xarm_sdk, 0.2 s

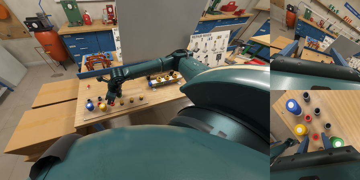R 440 -103 56, 24 26 -93, 74 -68 0, 43. L 406 194 509, 88 -42 -23, -36 -90 25, 110. Base. Head -35 50. Camera 93 -45 519, 53 -37 -76, -58 -82 0
right.set_servo_cartesian([439.9, -103.2, 56.0, 179.9, -20.8, 47.5])
right.set_gripper_position(332)
left.set_servo_cartesian([405.9, 193.6, 509.4, 132.5, -69.8, 23.9])
left.set_gripper_position(850)
base.move(0.0, 0.0, 0.0)
head.move(-35.2, 49.5)

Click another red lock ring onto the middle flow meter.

right.set_servo_cartesian([439.0, -104.0, 54.5, 179.9, -21.0, 47.4])
left.set_servo_cartesian([405.7, 193.8, 509.2, 132.4, -69.8, 23.9])
base.move(-0.1, 0.0, 0.0)
head.move(-35.0, 49.4)
